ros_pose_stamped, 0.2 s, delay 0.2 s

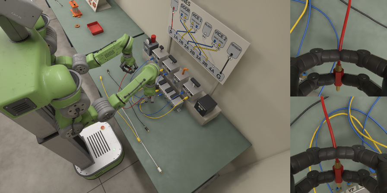R 470 -173 133, 0 0 -100, 53 85 0, 0, tips 18 -7 129, 18 2 129, -18 11 129, -18 -13 129. L 472 88 134, 0 0 -100, -53 85 0, 0, tips 19 7 130, 18 -5 130, -18 -11 130, -18 12 130. Base. Camera 132 -638 1049, 30 45 -84, 85 -53 2
right_pose: {position: {x: 0.4700, y: -0.1734, z: 0.1330}, orientation: {x: -0.277, y: -0.961, z: 0.000, w: 0.001}}
right_gripper: {position: 0.0000}
right_thumb: {thumb_x: 0.0179, thumb_y: -0.0073, thumb_z: 0.1294}
right_index: {index_x: 0.0184, index_y: 0.0022, index_z: 0.1294}
right_middle: {middle_x: -0.0184, middle_y: 0.0110, middle_z: 0.1290}
right_ring: {ring_x: -0.0184, ring_y: -0.0125, ring_z: 0.1290}
left_pose: {position: {x: 0.4718, y: 0.0877, z: 0.1342}, orientation: {x: -0.274, y: 0.962, z: 0.000, w: 0.001}}
left_gripper: {position: 0.0000}
left_thumb: {thumb_x: 0.0187, thumb_y: 0.0067, thumb_z: 0.1305}
left_index: {index_x: 0.0184, index_y: -0.0047, index_z: 0.1305}
left_middle: {middle_x: -0.0184, middle_y: -0.0115, middle_z: 0.1300}
left_ring: {ring_x: -0.0184, ring_y: 0.0117, ring_z: 0.1297}
base: {forward: 0.0000, left: 0.0000, turn_left: 0.000}

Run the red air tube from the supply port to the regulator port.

right_pose: {position: {x: 0.4696, y: -0.1721, z: 0.1335}, orientation: {x: -0.277, y: -0.961, z: 0.001, w: 0.000}}
right_thumb: {thumb_x: 0.0187, thumb_y: 0.0101, thumb_z: 0.1162}
right_index: {index_x: 0.0184, index_y: -0.0239, index_z: 0.1065}
right_middle: {middle_x: -0.0184, middle_y: -0.0143, middle_z: 0.1100}
right_ring: {ring_x: -0.0184, ring_y: 0.0143, ring_z: 0.1096}
left_pose: {position: {x: 0.4714, y: 0.0889, z: 0.1343}, orientation: {x: -0.274, y: 0.962, z: 0.000, w: 0.001}}
left_thumb: {thumb_x: 0.0190, thumb_y: -0.0115, thumb_z: 0.1150}
left_index: {index_x: 0.0184, index_y: 0.0232, index_z: 0.1055}
left_middle: {middle_x: -0.0184, middle_y: 0.0159, middle_z: 0.1088}
left_ring: {ring_x: -0.0184, ring_y: -0.0158, ring_z: 0.1086}
base: {forward: -0.0132, left: 0.1043, turn_left: 0.000}
